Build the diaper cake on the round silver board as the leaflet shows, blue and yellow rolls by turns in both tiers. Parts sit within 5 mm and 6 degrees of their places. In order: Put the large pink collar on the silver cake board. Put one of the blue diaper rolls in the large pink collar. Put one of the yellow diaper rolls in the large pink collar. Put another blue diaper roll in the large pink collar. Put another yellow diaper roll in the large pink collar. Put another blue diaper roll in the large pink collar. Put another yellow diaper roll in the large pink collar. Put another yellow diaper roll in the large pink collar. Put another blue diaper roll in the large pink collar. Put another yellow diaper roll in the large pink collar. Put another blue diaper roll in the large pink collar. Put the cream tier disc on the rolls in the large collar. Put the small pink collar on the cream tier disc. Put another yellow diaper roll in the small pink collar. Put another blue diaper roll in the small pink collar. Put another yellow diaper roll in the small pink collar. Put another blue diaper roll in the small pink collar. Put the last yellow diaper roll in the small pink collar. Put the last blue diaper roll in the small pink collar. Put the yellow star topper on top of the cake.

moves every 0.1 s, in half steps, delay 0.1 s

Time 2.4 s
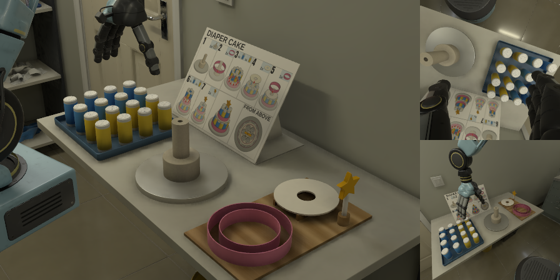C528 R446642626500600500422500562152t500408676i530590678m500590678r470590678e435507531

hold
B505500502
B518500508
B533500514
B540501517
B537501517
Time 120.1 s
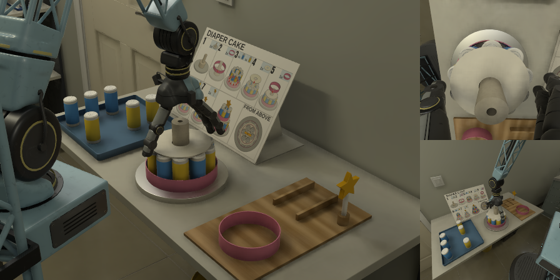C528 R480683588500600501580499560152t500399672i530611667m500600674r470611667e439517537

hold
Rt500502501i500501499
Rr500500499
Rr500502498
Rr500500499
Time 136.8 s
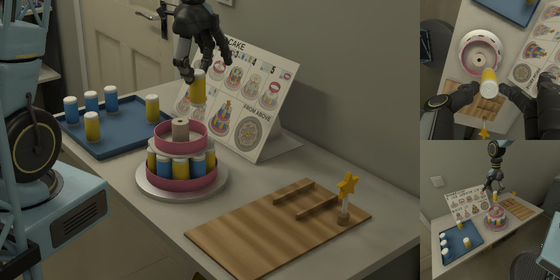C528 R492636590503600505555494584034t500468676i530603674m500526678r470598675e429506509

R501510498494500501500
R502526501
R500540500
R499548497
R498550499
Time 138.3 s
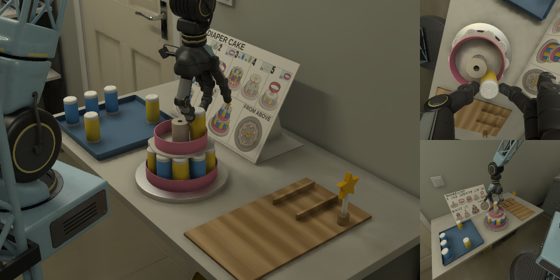C528 R492662590502600503555496584034t500468676i530603674m500526678r470598675e439512523

R500502500t500499500i500501500m500499500
Rm500501500
Rt500499500
Rt500499500i500501500m500501500
Rt500499500m500501500r500502499
R501498498t500495500i500503498m500506500r500505497
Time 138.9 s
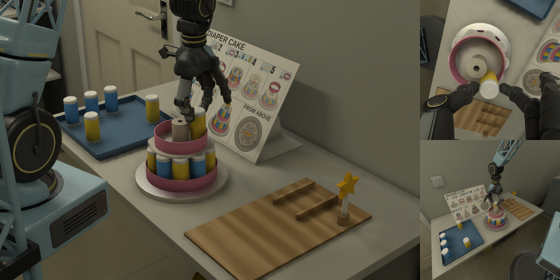C528 R492663590502600503555496584039t500467676i530604673m500528678r470598675e439512523

R500492500t500490500i500509494m500511500r500515491
R500478500t500489500i500516489m500512500r500516490
R495466504t500488500i500513491m500512500r500516489
R484466523500506500500t500492500i500506495r500513490
R468474544500512500500t500496500i500505496
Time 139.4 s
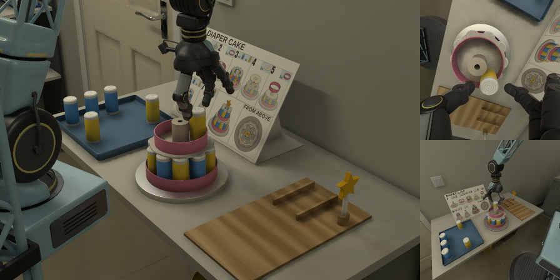C528 R491657591502600503555496583065t500455676i530616665m500542678r470616664e436510521

R453496565500516500500i500508493r500506495
R443512578500520500500i500508493
R439522584500524500500
R438522586500524500500i500504496
R437522583503524499500
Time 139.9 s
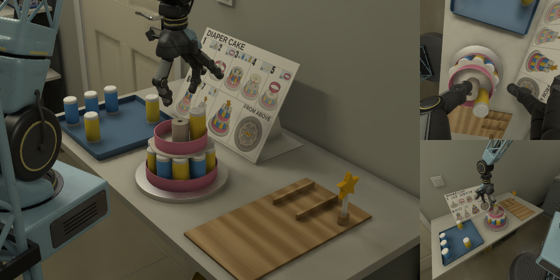C528 R479658608503600502568496573069t500452676i530621660m500545678r470624657e434513530

R439520584503524499500i500504496
R439520584503524499500i500505496
R439522584503524499500
R439520584503522499500i500503497
R439520584501522498500
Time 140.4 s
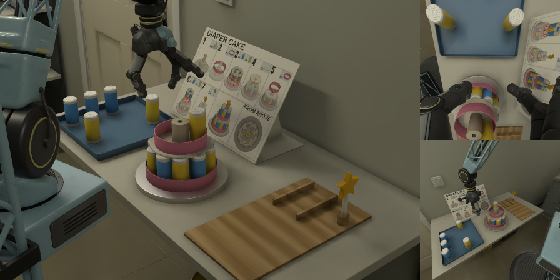C528 R462664631504600502583495555069t500452676i530624657m500545678r470624657e428520547

R437522583500524500500
R436522585503524499500
R439520584503524499500
R439520584503522499500
R439522584503522499500
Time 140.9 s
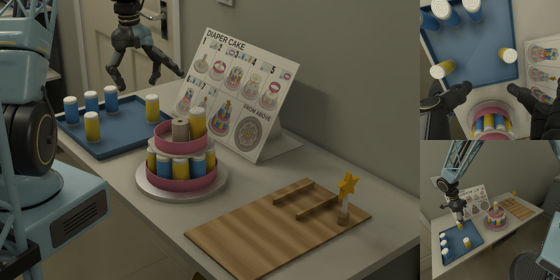C528 R443670657505600501594495532069t500452676i530625656m500545678r470624657e416534567

R439522584503524499500
R438520582501524498500
R439520580501522498500
R447518571503518499500
R456514560503516499500
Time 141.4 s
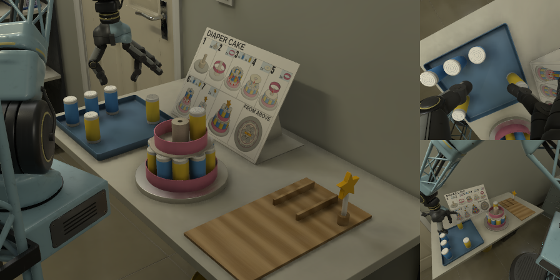C528 R427676680506600500599494511069t500452676i530625656m500545678r470624657e406550582

R468510544502512501500
R477508530502508501500
R488504516
hold
hold
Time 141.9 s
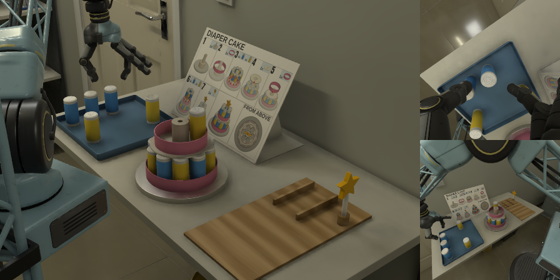C528 R420678689506600500600494502069t500452676i530625656m500545678r470624657e403556586

hold
hold
hold
R500516500500502500500t500504500m500496500
R500534500t500507500m500493500
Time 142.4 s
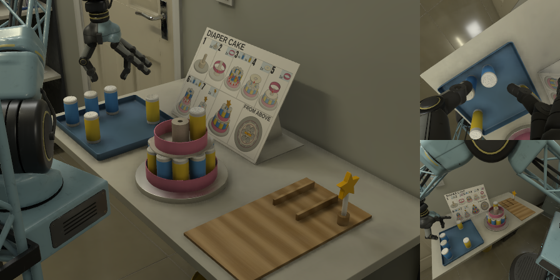C528 R420678689506600500600494502069t500452676i530625656m500545678r470624657e403556586

R499542502t500510500m500490500
R500538500t500512500m500489500
R501526498t500512500m500488500
R501518498t500504499i500499501m500495499
R500510500t500512497i500494505m500482495r500495504
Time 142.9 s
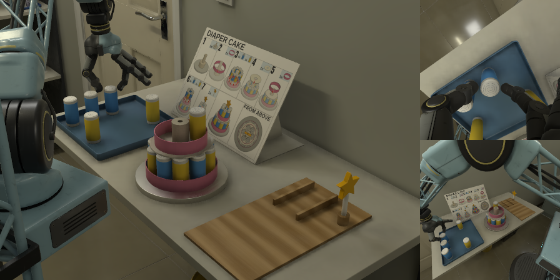C528 R420688689506600500600494501041t500466676i530625656m500531678r470624657e402560589

Rt500502500i500500501m500499500r500501499
Rt500503500m500496500r500501499
R501496498t500511497i500497503m500484495r500497503
R502478497t500518494i500492506m500472489r500492506
R505458491i500492506m500474490
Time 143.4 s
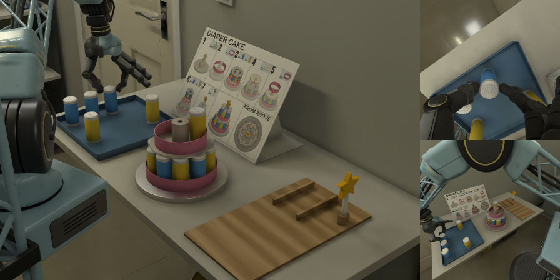C528 R420688688506600500600494501035t500469675i530622659m500527677r470622659e402561589

R519448469t500517495i500492506m500476492r500492506
R535450447500498500500t500515496i500492505m500479493r500492505
R547454428t500513496i500492505m500482494r500492505
R550456418t500511497i500492505m500483495r500492505
R552458415497498501500t500510498i500492505m500485496r500492505
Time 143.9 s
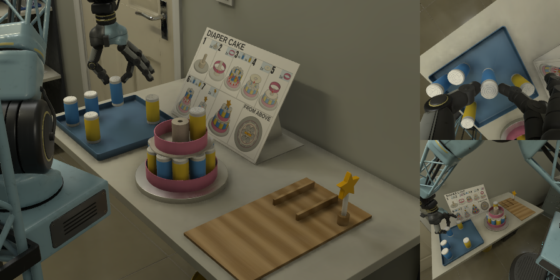C528 R428675676506600501600494503031t500471675i530608669m500525677r470608669e405547580

R552460415t500509498i500492505m500487496r500492505
R552460415498498499500t500508498i500491504m500488496r500492504
R552460415t500507498i500493503m500489497r500493504
R555460414499498502500t500506498i500495502m500491497r500494503
R555460414m500491498
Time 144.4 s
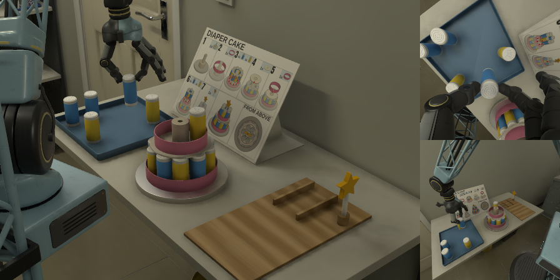C528 R443663650506600501600494505033t500470675i530596675m500526677r470596676e413527559

R554460413497498501500m500492498
R551460414m500491497
R554460416498498499500m500490497
R554460416
R552460415
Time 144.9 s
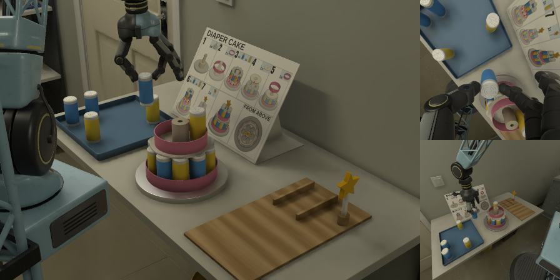C528 R458652626506600501600494507034t500470675i530595676m500527678r470595677e418515539

R551460417497498501500m500489497
R554460416
R554460416
R552460415498498499500
R552462415
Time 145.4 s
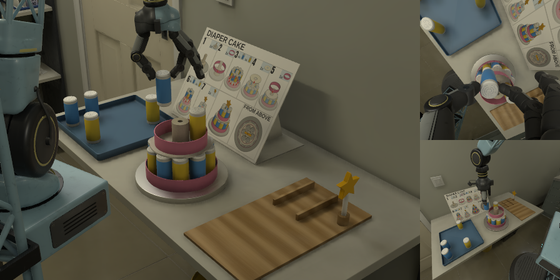C528 R472641603506600501599494509034t500470675i530595676m500527678r470595677e420507519

R551462417499498502500
R551464421499498502500
R547476428
R539488437498498499500
R526506457
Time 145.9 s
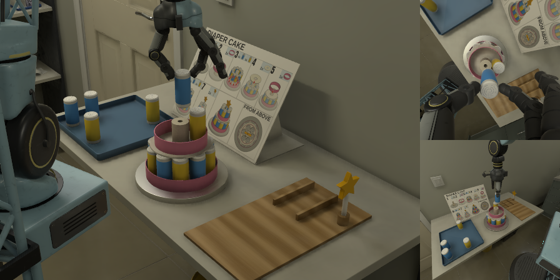C528 R485634582506600501599494511034t500470675i530595676m500527678r470595677e420503504

R516518477
R507516493
R501506498
hold
hold
